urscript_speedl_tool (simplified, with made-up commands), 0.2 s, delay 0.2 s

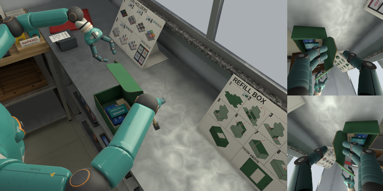R 22 732 644, 7 77 64, -90 32 -29, 39, tips 0 -29 145, 12 27 146, -12 27 146. L -169 732 977, 59 76 -27, 69 -31 66, 40, tips 0 29 145, 12 -28 146, -12 -28 147. Base. Camera 948, 0 72 70, 100 0 0

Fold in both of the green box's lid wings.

right: speedl(in_tool([0.000, 0.000, 0.000, 0.00, 0.00, 0.00]), a=5)
right: rq_move(177)
right: set_thumb([0.000, 0.000, 0.000])
right: set_index([0.000, 0.000, 0.000])
right: set_middle([0.000, 0.000, 0.000])
left: speedl(in_tool([0.000, 0.000, 0.000, 0.00, 0.00, 0.00]), a=5)
left: rq_move(175)
left: set_thumb([0.000, 0.000, 0.000])
left: set_index([0.000, 0.000, 0.000])
left: set_middle([0.000, 0.000, 0.000])
set_base([0.000, 0.000, 0.00])
